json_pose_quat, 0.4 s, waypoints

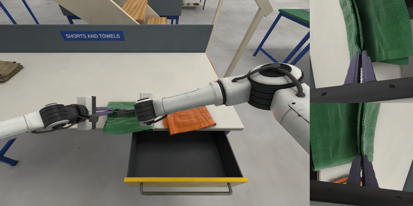R 537 41 865, 64 6 -76, 77 0 64, 5. L 526 224 860, 63 -28 -72, -75 0 -66, 5. Base. Head 0 49. Camera 148 0 1356, 65 0 -76, 0 -100 0
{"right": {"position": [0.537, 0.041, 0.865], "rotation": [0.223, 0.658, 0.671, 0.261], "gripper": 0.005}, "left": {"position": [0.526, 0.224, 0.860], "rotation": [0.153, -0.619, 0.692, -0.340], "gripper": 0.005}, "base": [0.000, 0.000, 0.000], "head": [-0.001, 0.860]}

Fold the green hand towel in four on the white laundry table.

{"right": {"position": [0.503, 0.041, 0.854], "rotation": [0.249, 0.650, 0.662, 0.280], "gripper": 0.000}, "left": {"position": [0.492, 0.224, 0.849], "rotation": [0.175, -0.603, 0.687, -0.366], "gripper": 0.000}}
